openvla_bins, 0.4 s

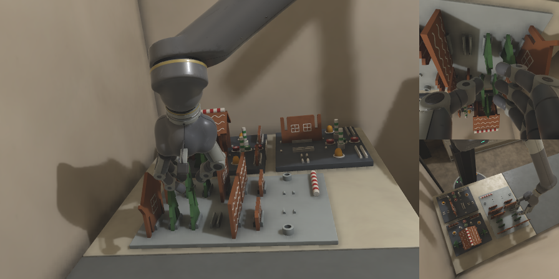R -38 71 844, 4 66 75, -100 -2 7, 17, tips 0 -21 176, 30 19 178, 0 19 178, -30 19 178. Base. Camera 446, -13 -94 -30

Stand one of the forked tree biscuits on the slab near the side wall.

129 135 130 128 129 130 28 128 128 128 128 128 128 128 128 128 128 128 128 128 128 128
